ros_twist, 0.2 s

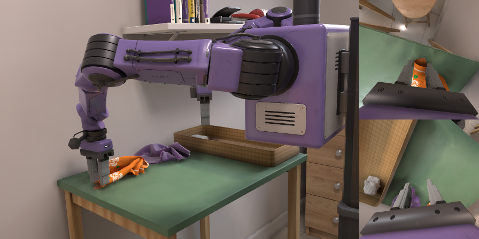R 421 -126 938, 0 0 -100, -55 83 1, 41. L 589 206 808, -1 0 -100, 100 -2 -1, 36. Base. Camera -240 883 1185, 59 -78 -20, -80 -60 -5

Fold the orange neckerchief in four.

right_twist: {linear: {x: 0.000, y: 0.000, z: 0.000}, angular: {x: 0.00, y: 0.00, z: 0.00}}
right_gripper: {position: 0.041}
left_twist: {linear: {x: 0.003, y: -0.002, z: -0.044}, angular: {x: 0.00, y: 0.00, z: 0.00}}
left_gripper: {position: 0.036}
cmd_vel: {linear: {x: 0.000, y: 0.000}, angular: {z: 0.00}}
